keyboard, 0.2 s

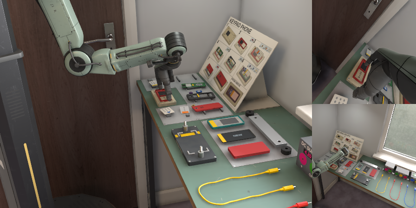R 11 614 1328, 5 100 2, -29 0 96, 62, tips 20 1 149, 20 113 150, 8 52 89, -13 48 79. Camera 667, -2 45 89, 100 4 0

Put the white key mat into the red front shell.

> d5 f3 s39 i1 q3 l2 x12 thumb 0 5 0 index 0 -7 0
